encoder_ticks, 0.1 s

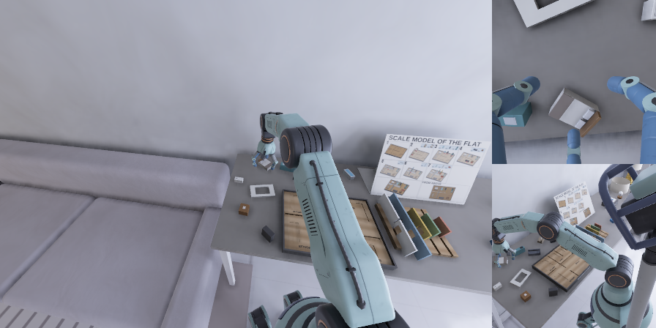R joints 13 52 55 2 64 -37, 627 -150 72, 0 0 -100, 92 39 0, 90, tips 0 -53 147, 46 26 147, -46 26 147. Torso joints 260. Base. Camera 50 181 692, 67 -26 -69, -36 -93 0
2196,2637,2674,2071,2781,1628,90,0,-53,147,46,26,147,-46,26,147,260,0,0,2048

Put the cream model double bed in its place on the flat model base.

2211,2700,2544,2072,2850,1632,90,0,-53,147,46,26,147,-46,26,147,260,0,0,2048
